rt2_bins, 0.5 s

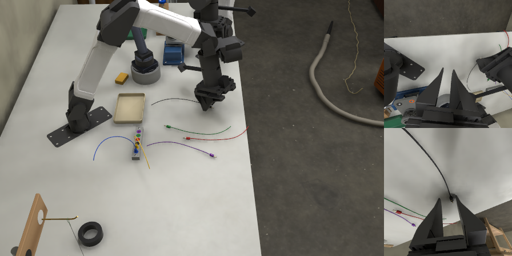R 265 46 814, 26 1 -96, -22 97 -5, 34. L 172 198 919, 18 -15 -97, 55 -80 23, 20. Camera 974 -610 1701, -54 45 -72, 66 76 -2

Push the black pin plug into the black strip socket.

0 129 127 143 127 128 135 141 134 118 135 139 116 119 186
